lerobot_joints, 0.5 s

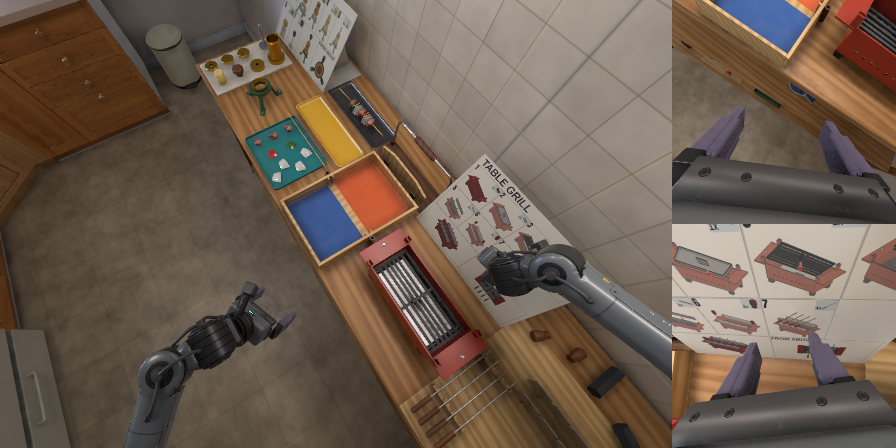R joints 11 64 -41 111 -55 -62 -27, 391 -430 175, 33 -37 -87, -74 -67 0, 60. L joints -33 15 0 128 -51 -52 -153, 295 148 181, 40 -37 -84, -61 -79 6, 94. Torso joints 785. Base. Head -2 69. Camera 216 -2 932, 36 -1 -93, -3 -100 0
{"right_j1.pos": 10.5, "right_j2.pos": 64.5, "right_j3.pos": -41.2, "right_j4.pos": 110.9, "right_j5.pos": -55.3, "right_j6.pos": -61.9, "right_j7.pos": -27.4, "right_grip.pos": 64, "left_j1.pos": -32.5, "left_j2.pos": 14.8, "left_j3.pos": -0.4, "left_j4.pos": 127.8, "left_j5.pos": -50.8, "left_j6.pos": -51.6, "left_j7.pos": -153.0, "left_grip.pos": 100, "t1.pos": 785.3, "forward.pos": 0.0, "left.pos": 0.0, "turn_left.pos": 0.0, "pan.pos": -1.6, "tilt.pos": 68.8}

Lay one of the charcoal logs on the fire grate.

{"right_j1.pos": -4.7, "right_j2.pos": 84.6, "right_j3.pos": -50.4, "right_j4.pos": 119.2, "right_j5.pos": -22.1, "right_j6.pos": -55.5, "right_j7.pos": -33.6, "right_grip.pos": 64, "left_j1.pos": -32.6, "left_j2.pos": 14.8, "left_j3.pos": -0.4, "left_j4.pos": 127.8, "left_j5.pos": -50.7, "left_j6.pos": -51.7, "left_j7.pos": -153.1, "left_grip.pos": 100, "t1.pos": 785.4, "forward.pos": 0.0, "left.pos": 0.0, "turn_left.pos": 0.0, "pan.pos": -1.6, "tilt.pos": 68.8}
